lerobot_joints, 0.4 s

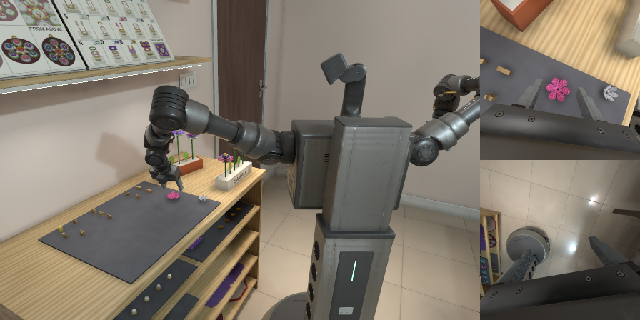R joints -5 128 3 117 -68 31 127, 360 -520 184, 0 0 -100, 0 -100 0, 110. L joints 44 133 -85 119 -21 22 -106, 200 637 64, 46 -13 -88, -27 -96 0, 66. Torso joints 601. Base. Camera -932 370 654, 92 -1 -38, -1 -100 1
{"right_j1.pos": -5.0, "right_j2.pos": 127.6, "right_j3.pos": 3.4, "right_j4.pos": 117.5, "right_j5.pos": -68.2, "right_j6.pos": 31.5, "right_j7.pos": 126.5, "right_grip.pos": 100, "left_j1.pos": 43.9, "left_j2.pos": 133.0, "left_j3.pos": -85.1, "left_j4.pos": 118.8, "left_j5.pos": -21.0, "left_j6.pos": 21.8, "left_j7.pos": -106.0, "left_grip.pos": 60, "t1.pos": 601.3, "forward.pos": 0.0, "left.pos": 0.0, "turn_left.pos": 0.0}

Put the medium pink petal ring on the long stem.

{"right_j1.pos": -5.1, "right_j2.pos": 127.7, "right_j3.pos": 3.4, "right_j4.pos": 117.5, "right_j5.pos": -68.2, "right_j6.pos": 31.4, "right_j7.pos": 126.6, "right_grip.pos": 100, "left_j1.pos": 44.2, "left_j2.pos": 132.2, "left_j3.pos": -86.5, "left_j4.pos": 118.6, "left_j5.pos": -20.5, "left_j6.pos": 21.1, "left_j7.pos": -106.7, "left_grip.pos": 57, "t1.pos": 601.3, "forward.pos": 0.0, "left.pos": -0.1, "turn_left.pos": 0.0}
